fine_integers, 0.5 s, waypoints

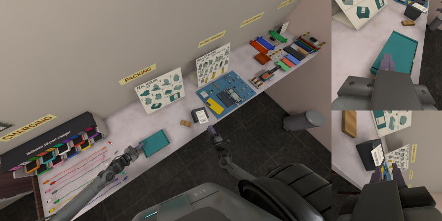R 270 -411 981, 98 -7 -19, 19 -1 98, 30. L 331 128 986, 41 -74 -53, -88 -48 0, 0. Base. Head -20 69. Camera 213 -19 1848, 34 -12 -93, -34 -94 0
27019,-41093,98074,13835,12888,10626,2961,33065,12847,98626,20531,-12100,11359,0,0,0,0,-3503,12000

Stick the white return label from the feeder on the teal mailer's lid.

30043,-41559,93074,13162,12145,11110,2961,33110,12793,98714,20520,-12098,11357,0,10,4,1,-3602,11985
